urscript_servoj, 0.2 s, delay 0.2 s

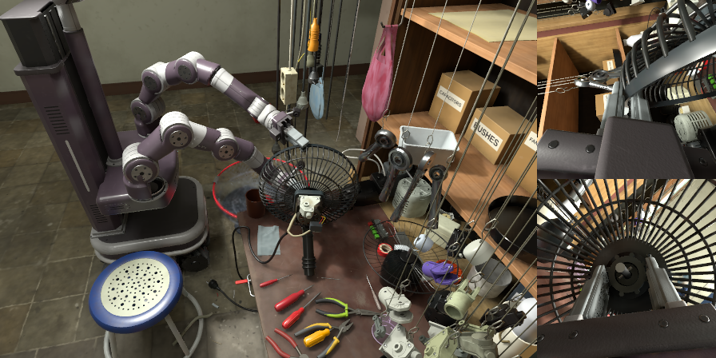R joints -8 53 55 35 70 -101 81, 575 -327 163, 28 -89 35, -54 16 82, 47. L joints -34 31 25 64 -57 -34 -60, 567 -275 328, 46 -88 -15, 20 27 -94, 11. Torso joints 187. Camera 281 -1108 915, 16 75 -64, 98 -20 0
servoj([-0.1359, 0.9318, 0.9584, 0.6087, 1.2238, -1.7631, 1.4183]) # right
rq_move(127) # right
servoj([-0.5866, 0.5404, 0.4299, 1.1208, -1.0020, -0.5986, -1.0506]) # left
rq_move(226) # left
set_torso([0.187])

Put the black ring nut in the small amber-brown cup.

servoj([-0.1563, 0.7349, 1.0095, 0.7850, 1.2881, -1.6024, 1.2058]) # right
rq_move(161) # right
servoj([-0.5890, 0.5398, 0.4242, 1.1241, -1.0145, -0.5837, -1.0397]) # left
rq_move(234) # left
